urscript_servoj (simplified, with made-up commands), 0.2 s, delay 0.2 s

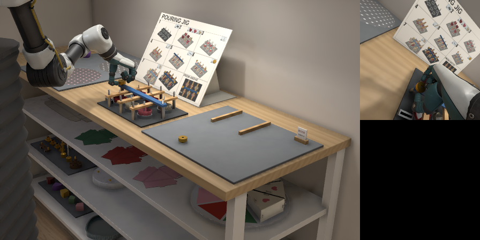R joints 16 6 81 -21 -71 48, 511 -347 858, -1 0 -100, 69 -72 0, 22, tips 16 21 106, 17 73 108, 6 44 74, -10 40 66, -22 39 59. Torso joints 438. Base. Camera -1212 -771 1447, 92 11 -38, 13 -99 1
servoj([0.2734, 0.1047, 1.4122, -0.3735, -1.2383, 0.8435])
rq_move(197)
set_thumb([0.016, 0.021, 0.106])
set_index([0.017, 0.073, 0.108])
set_middle([0.006, 0.044, 0.074])
set_ring([-0.010, 0.040, 0.066])
set_little([-0.022, 0.039, 0.059])
set_torso([0.438])
set_base([0.000, 0.000, 0.0000])

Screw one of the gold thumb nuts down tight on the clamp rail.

servoj([0.2269, 0.1682, 1.4899, -0.1681, -1.1575, 0.5621])
rq_move(196)
set_index([0.017, 0.074, 0.108])
set_middle([0.006, 0.043, 0.074])
set_little([-0.021, 0.039, 0.058])
